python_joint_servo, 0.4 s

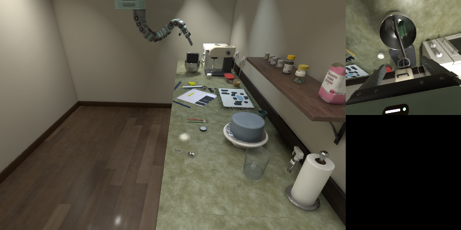R joints 18 14 -36 25 -69 -35 -25, 745 7 1275, 51 -6 -86, 4 100 -5, 110. Torso joints 592. Base. Camera 637 -2578 1727, -4 86 -50, 100 5 0
arm.servo_j([0.321, 0.248, -0.636, 0.442, -1.212, -0.619, -0.433])
arm.gripper.move(0.110)
torso.move(0.592)
base.move(0.000, 0.000, 0.000)

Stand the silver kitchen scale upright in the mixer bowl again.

arm.servo_j([0.109, 0.220, -0.639, 0.530, -1.308, -0.563, -0.604])
